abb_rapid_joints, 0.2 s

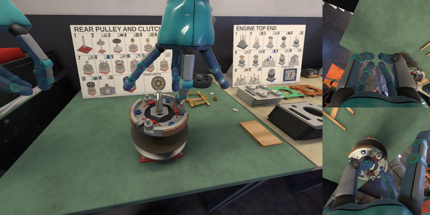R joints 102 41 -95 117 -80 66 97, 342 -76 167, -4 3 -100, -100 8 4, 22, tips 0 -17 122, 95 0 110, 0 18 121, -95 0 109. L joints 126 51 -127 122 -66 46 63, 371 181 188, -1 -1 -100, 99 -13 0, 18, tips 0 15 123, 15 0 123, 0 -16 124, -15 0 123. Torso joints 466. Base. Head -9 38. Camera 162 -14 272, 78 -13 -62, -16 -99 0
T_ROB_R: MoveAbsJ [101.5,40.6,-94.7,117.2,-80.3,66.5,97.4], vmax, fine, tool0;
T_ROB_R: g_MoveTo 22.3;
T_ROB_R: Set_thumb [0.0,-17.3,121.9];
T_ROB_R: Set_index [94.7,0.0,110.0];
T_ROB_R: Set_middle [0.0,18.3,121.5];
T_ROB_R: Set_ring [-95.0,0.0,109.2];
T_ROB_L: MoveAbsJ [125.6,51.0,-127.3,121.9,-65.6,45.9,62.9], vmax, fine, tool0;
T_ROB_L: g_MoveTo 18.1;
T_ROB_L: Set_thumb [0.0,15.5,123.3];
T_ROB_L: Set_index [15.1,0.0,123.0];
T_ROB_L: Set_middle [0.0,-16.0,123.7];
T_ROB_L: Set_ring [-15.4,0.0,122.7];
Set_torso [465.9];
Set_base [0.0,0.0,0.0];
Set_head [-9.3,38.0];

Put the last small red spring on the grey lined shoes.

T_ROB_R: MoveAbsJ [100.4,39.4,-94.9,117.5,-83.4,66.8,86.1], vmax, fine, tool0;
T_ROB_R: g_MoveTo 6.4;
T_ROB_R: Set_thumb [0.0,-10.3,119.0];
T_ROB_R: Set_index [88.7,0.0,114.0];
T_ROB_R: Set_middle [0.0,8.3,117.5];
T_ROB_R: Set_ring [-90.0,0.0,113.2];
T_ROB_L: g_MoveTo 17.9;
T_ROB_L: Set_thumb [0.0,14.8,123.3];
T_ROB_L: Set_index [14.8,0.0,123.8];
T_ROB_L: Set_middle [0.0,-16.1,123.7];
T_ROB_L: Set_ring [-15.8,0.0,122.4];
